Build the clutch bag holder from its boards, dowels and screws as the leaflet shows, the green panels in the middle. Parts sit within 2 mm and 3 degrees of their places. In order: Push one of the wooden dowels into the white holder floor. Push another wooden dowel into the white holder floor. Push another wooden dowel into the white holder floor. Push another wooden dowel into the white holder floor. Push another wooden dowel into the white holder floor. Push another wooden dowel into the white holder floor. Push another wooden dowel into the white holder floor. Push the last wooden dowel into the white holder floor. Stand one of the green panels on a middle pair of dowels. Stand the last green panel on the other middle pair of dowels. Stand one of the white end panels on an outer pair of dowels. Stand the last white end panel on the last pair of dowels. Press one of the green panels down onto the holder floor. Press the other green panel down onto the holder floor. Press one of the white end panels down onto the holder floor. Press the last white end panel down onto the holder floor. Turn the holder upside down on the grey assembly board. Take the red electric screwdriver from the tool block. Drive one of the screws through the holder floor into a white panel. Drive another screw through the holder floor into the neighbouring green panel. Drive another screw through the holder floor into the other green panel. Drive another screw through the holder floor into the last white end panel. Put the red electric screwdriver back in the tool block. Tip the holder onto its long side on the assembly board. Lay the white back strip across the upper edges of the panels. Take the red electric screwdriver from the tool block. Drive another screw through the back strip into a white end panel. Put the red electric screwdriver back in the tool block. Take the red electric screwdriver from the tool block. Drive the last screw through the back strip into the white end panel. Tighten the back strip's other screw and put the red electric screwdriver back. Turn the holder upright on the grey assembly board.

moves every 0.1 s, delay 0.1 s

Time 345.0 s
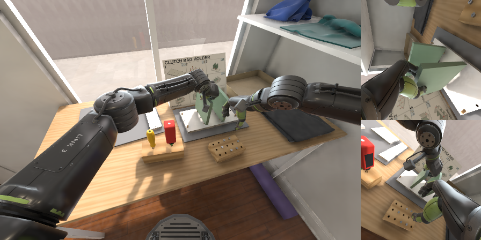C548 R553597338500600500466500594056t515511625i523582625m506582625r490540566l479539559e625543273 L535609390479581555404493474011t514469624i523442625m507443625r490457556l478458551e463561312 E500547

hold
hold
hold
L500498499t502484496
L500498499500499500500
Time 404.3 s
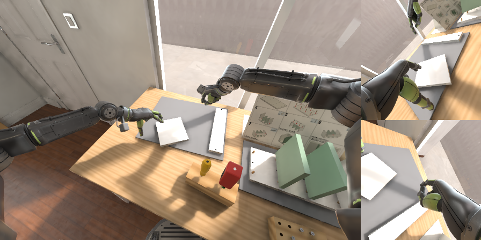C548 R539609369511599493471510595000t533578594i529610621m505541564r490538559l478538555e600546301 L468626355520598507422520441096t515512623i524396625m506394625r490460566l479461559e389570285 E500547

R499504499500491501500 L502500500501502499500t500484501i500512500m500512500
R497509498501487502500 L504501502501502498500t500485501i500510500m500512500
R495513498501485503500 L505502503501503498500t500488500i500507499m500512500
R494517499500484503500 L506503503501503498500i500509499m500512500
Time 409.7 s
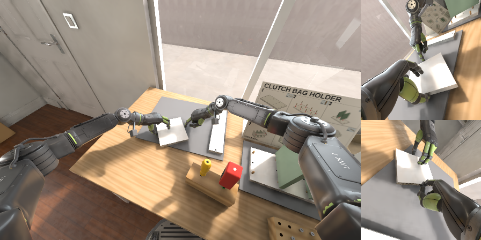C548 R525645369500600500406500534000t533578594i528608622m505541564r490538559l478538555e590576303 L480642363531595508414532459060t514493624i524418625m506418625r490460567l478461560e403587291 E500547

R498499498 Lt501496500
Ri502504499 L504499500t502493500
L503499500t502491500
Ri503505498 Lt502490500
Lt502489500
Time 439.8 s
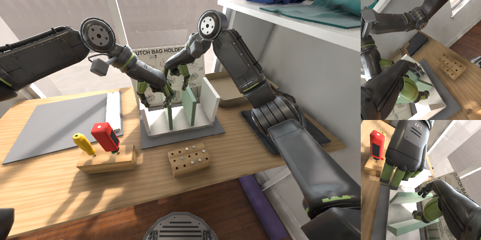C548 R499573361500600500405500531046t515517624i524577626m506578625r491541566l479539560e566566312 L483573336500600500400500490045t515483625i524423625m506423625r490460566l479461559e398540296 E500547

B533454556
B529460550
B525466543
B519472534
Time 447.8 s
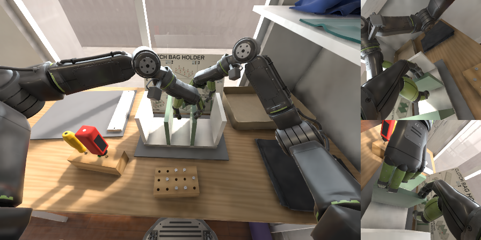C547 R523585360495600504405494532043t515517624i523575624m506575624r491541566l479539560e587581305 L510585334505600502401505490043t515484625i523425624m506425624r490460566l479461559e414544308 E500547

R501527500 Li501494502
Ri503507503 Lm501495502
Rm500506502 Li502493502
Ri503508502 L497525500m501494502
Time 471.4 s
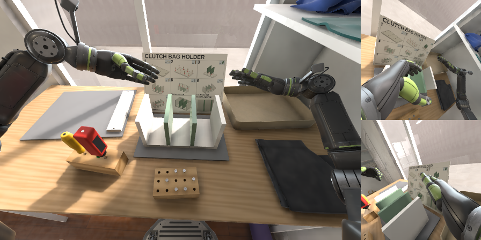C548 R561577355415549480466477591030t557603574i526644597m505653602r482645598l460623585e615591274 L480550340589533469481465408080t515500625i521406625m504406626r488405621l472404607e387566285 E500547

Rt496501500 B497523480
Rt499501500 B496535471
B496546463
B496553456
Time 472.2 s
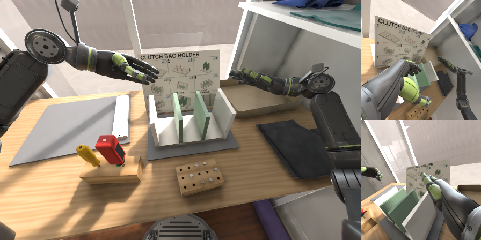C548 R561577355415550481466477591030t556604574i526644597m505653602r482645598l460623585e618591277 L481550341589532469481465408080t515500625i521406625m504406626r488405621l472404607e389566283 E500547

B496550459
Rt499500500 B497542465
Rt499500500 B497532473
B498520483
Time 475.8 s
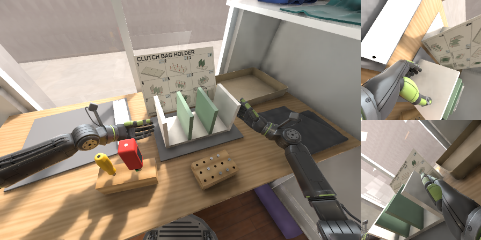C548 R559604353400500507507500600030t555604574i526644597m505653602r482645598l460623585e607615250 L472605343596498530515417446080t515500625i521406625m504406626r488405621l472404607e377578262 E500547

L500499499
L500499499
hold
R501499500
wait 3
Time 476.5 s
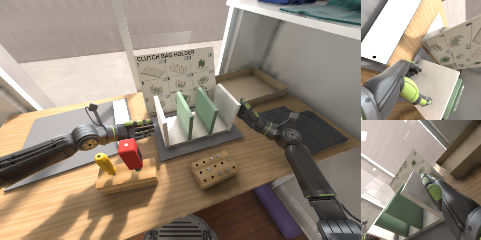C548 R559604353400500507507500600030t555604574i526644597m505653602r482645598l460623585e607615250 L472605343596498530515417446080t515500625i521406625m504406626r488405621l472404607e377578262 E500547

R492499498 L506499502
R483500497 L512499505
R481501496 L514499506
R483500496e498502498 L513499505
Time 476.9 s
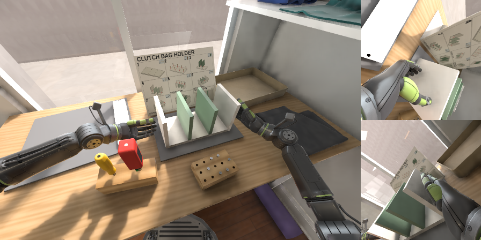C548 R554604352400500507507500600030t555604574i526644597m505653602r482645598l460623585e606616249 L476605345596498529515417446080t515500625i521406625m504406626r488405621l472404607e380581265 E500547

R485500495e499501498 L512499504
R486499495e499501498 L511499503
R487499494501499501500i500497503e498502498 L512498503
R485499493i501497503m500497503l500499501e498502499 L514498503m500498501
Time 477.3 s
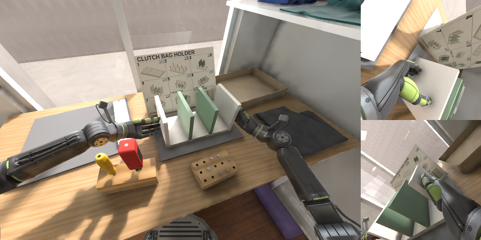C548 R550605352400500509509500600033t555604574i526646594m504656598r482647595l460623584e606616249 L479606347595500530517417447079t515500625i521406625m504407624r488405621l472404607e382584267 E500547

R486499494t503499501i501497503m500496505l500499501e497502501 L513497501501501498500
R487499494500495500500t502499502i501496504l500499502 L512497500m500496502
Rt501499503r502496505l500499502
Rt499499503i502496504m501494507r502495506 Lm500496502
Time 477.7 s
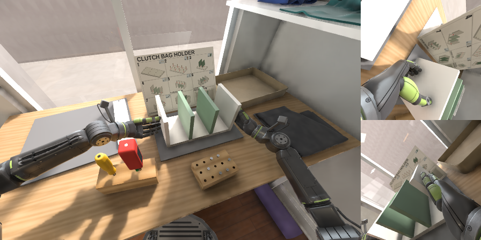C548 R549604351401500512512500599032t557605572i526647592m504657597r481648593l460625583e606616247 L479606347595500531517417447079t515501624i521406625m504408624r488405621l472404607e382585268 E500547

Ri502494507m501492509l500498503 Lm500495502
Rt498499503i502493508r502494507l500497504
Rt499498503i501493509r502493508l500496504 Lm500494503
R485500493t499498504m501492509r502493508l500495505 L513497499
R483499493t499499503i501495506r502492508l500496504 L514497500m500493503
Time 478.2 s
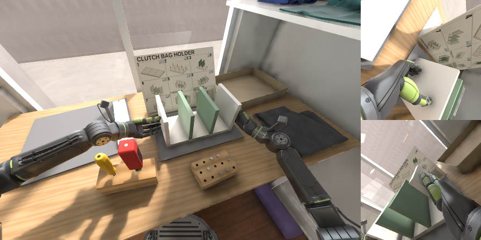C548 R549605352401500513513500599032t556604574i527646594m504656598r482647595l460624584e606616247 L479606347595501531518417447079t515501624i521406625m504408624r488405621l472404607e383585268 E500547

R483494492499492500500t498499503i501493508m501492509r502492509l500497503 L514492500500502497500
R483487492497492499500t498499503m501491510 L514486500498502496500m500492502
R483482493495492498500 L515484500496501495500m500493502
R483481493492492498500i502492509m501490511r503491510 L514485499494501495500
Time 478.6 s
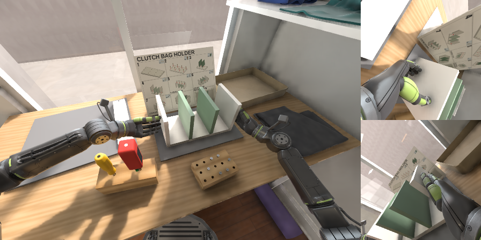C548 R549602351401501514514504599031t554604574i526645594m503656599r481647594l459624583e611612247 L479604347595501531517415450078t513497625i521406625m504403626r488405621l472404607e382583269 E500547

R482486491494491498500 L513488498495501496500t502505499
Rt501498502i503491509m502489512r504490511 Lt502506499m501500501
Rm502488513r504489512l502496505 Lt503507500m501501501
Ri503491510 L513494500t503508500m501503501
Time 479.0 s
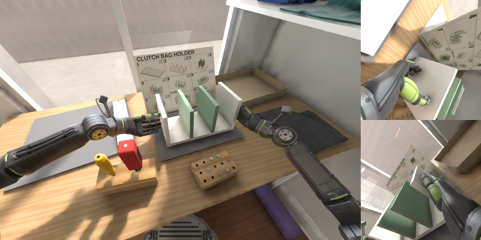C548 R549599351401504514515511598031t554604575i526645595m503656599r481647594l459624583e615607248 L479602347595500531514411456078t513496624i521406625m504400626r488405621l472404607e382582269 E500547

R482495492t501499502i503491510m502487513r504488512l502496505 L513493500501501498500t504508500m501504501
R482488493495491499500t500499502l502495506 L513490500496501496500t504508499m501504501
R481480493489490497500t501499501m502487513r505488512 L513486500489501494500m501505501
R481476494485490496500i503491509m503487513r505488512 L513484500485501493500t502498500i500502500m500501500
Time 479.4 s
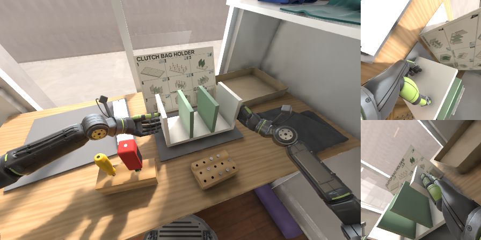C548 R549598352401506514515514598031t554604576i526644596m504655600r481646596l460623584e618604249 L479602347595500531513410459082t514501624i521406625m504401625r488405621l472404607e382582269 E500547

R481475495483491496500t502499500 L514484500484500493500t502488501i500506500m500503500
R481476496482492497500m503486514r505487513 L514485500484500492500t502483502i500508501m500505501
R481476497482492497500t501500500i503490509 L513488500483501493500t502488501i500504500e509498517
R480478497482492497500l502495505 L513490500482501493500t502493501i500501500
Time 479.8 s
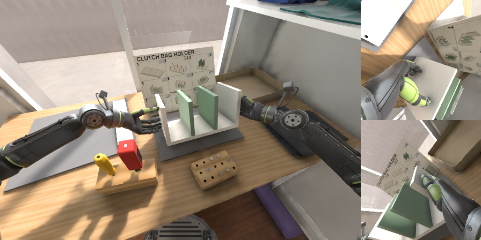C548 R549590353402518511517540590031t555603576i527644596m505655600r482646596l460623585e626586259 L479597347595498531503401485079t513498624i521410626m504398624r488405621l472404607e383580273 E500547

R479479499483492498500t501500499m502485514 L513492500482500493500t502496501i500499500m500507501
R479482499483491499500i503491509r504486513 L512494499482500493500t503499500i500497500m499506501
R479483500482491500500t500501499m501485514l502496505 L512495499482501493500t503499500
R478485500482492500500m501485514r503486513l502496505 L513496499482501493500t503499500i500498500
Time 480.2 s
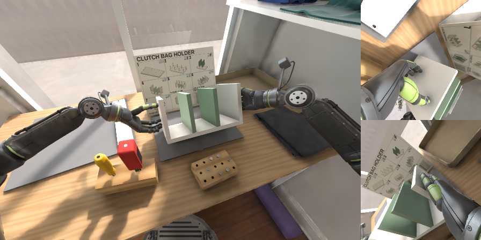C548 R548584355404529504522561576030t556603575i527643597m505654601r483645597l461622586e622581271 L479596346595499532495401512079t512498624i521410626m505399624r488405621l472404607e385580276 E500547

R478487501482493500500i503491509 L513497499482500493500t503500501i500498500
R478489501482493501500l501496504 L513498498482500493500i500497500
R478491502482493501500i502491509m500485514 L513499498482500492500
R478493503482494502500i502491510r502486513 L513501499482501492500t503500500
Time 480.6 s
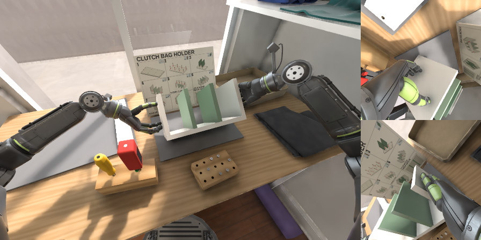C548 R547582359407537496528577557029t556604574i527643597m506654601r484645597l461622586e616575284 L479597346595499532487408537080t512499624i521407626m506400624r488405621l472404607e387581278 E500547

R478494503482495502500 L513502499482501493500t503498500i500501500
R478497503482495502500i502491509m499485515l500497504 L513502499482500493500t502494501i500503501m498505502
R478498503482495503500i501490509r501486513 L514502499483500493500t502496501i500502500
R478500502483496503500m499484515l499497503 L514503499485500493500t502497501i500501500m498504502
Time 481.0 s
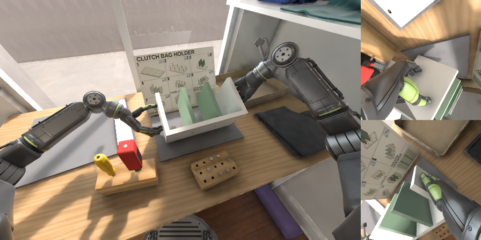C548 R545584362410542485534587536030t556604574i527643597m505654601r484645597l461623586e606570295 L479600345595500532479423560080t513498624i521407626m506400624r488405621l472404607e390584280 E500547

R478500502485496503500i501491509r501486514 L514503499486500494500
R479500501487497504500 L514503499487500494500
R479500500488498505500m499485514r501485514 L514502500489500495500
R480499498490498506500i501491509r500486513 L514500500491500496500
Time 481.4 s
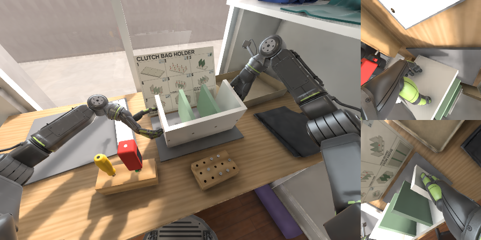C548 R544586365413544477540590521030t556604574i527643597m505654601r483646597l461623585e599566300 L479603345595500533475436572079t514499625i521408626m506400624r488405621l472404607e392586280 E500547

R481498497493498507500m498484515 L514498500494500497500t501497500m498505501
R482499496m498483515r500485514 L514500500497500497500
R482502495497499508500 L514503500
R482504494r500484514 L514505501t501497501i500499500m498504502
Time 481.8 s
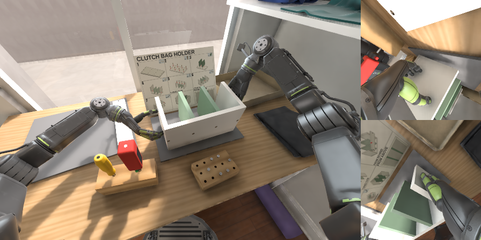C548 R544589366414544473542590513030t556604574i527644597m505654601r483646597l461623586e594565303 L479605344595500533473443578080t515499624i521409626m506401624r488405621l472404607e393588281 E500547

R483503494m499483516l499497502 L513506501t500498501
R488500496 L507503499i501498500
R496496499r500485514 L497500496t498497500m501500501
R506492502m499484514r500485514l498499501 L488496494504498500500t498495500m501500501
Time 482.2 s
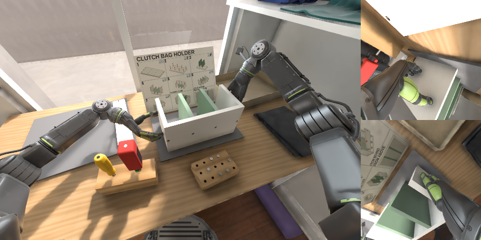C548 R544592367414543471541590513028t556604574i527642599m504652604r483642600l460620587e593566304 L478608344595500531474444579081t517502625i521408626m503404624r488405621l472404607e393589280 E500547

R516491503500501507500i500494505m499486511r499490509l500502499 L481493492508499502500t499491501i500502501m501502501
R518495499508501507500i499504496m499490507r499496503l500503498 L483494494516499505500t500502500i500498500
R515500492518501508500i499508492m500504497r500508493l501502498e537518475 L491497497524500508500
R513503486523500509500m501512490r500512489 L497498498528500509500
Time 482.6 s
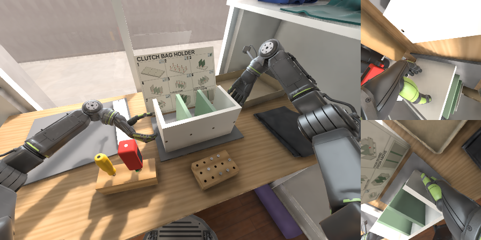C548 R550590368411538475533592521018t556604574i528638603m503636617r482631610l460623586e602569298 L473606342595499532476430567076t515497625i521407626m504406625r488405621l472404607e388586275 E500547

R511504484526500510500i499504496m501513489r500511489 L498498499529500509500e487490487
R508504483527500510500m501510491r500506493 L497498499530500510500
R507504483527500509500i500501499m500506494r500503497 L497497499530500510500
R507505484527500509500 L498498499529500510500
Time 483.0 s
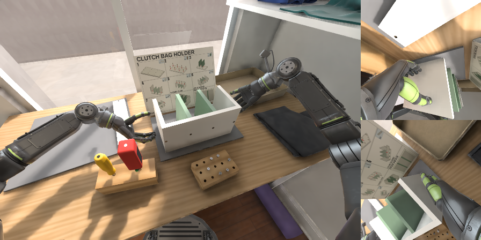C548 R553592363407533487522583551028t556604574i527643597m504650605r482643598l460623585e614578285 L471606342595498532486407535080t515500625i521405626m504406625r488405621l472404607e383582271 E500547

R506507486527500509500 L500498500529500510500
R504510488527500509500 L501498500529500510500
R502513490527500510500 L501498500529500510500
R501515491527500510500 L501498499528500509500
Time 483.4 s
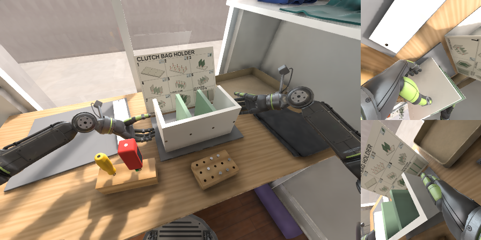C548 R556595357403524499513557581029t556604574i527644597m504653602r482645597l460623585e623586266 L471606343595498531501400490080t515500625i521405626m504406625r488405621l472404607e379580265 E500547

R501515491526500510500 L501498499527500509500
R500515492525500509500 L502498499522500507500
R501514493524500508500 L501498499516500505500
R501512494520500507500 L500499500509500503500
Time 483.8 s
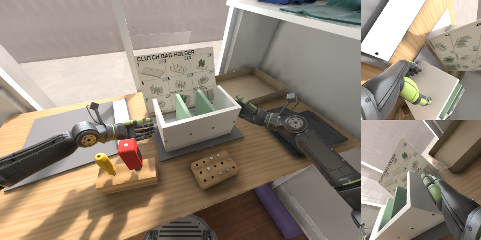C548 R556602354400507506507518598029t556604574i527644597m504653602r482645597l460623585e616606252 L472605343595498530514414450080t515500625i521405626m504406625r488405621l472404607e378581261 E500547

R500508495514500505500
R499504497508500503500
L500499499
R500499499
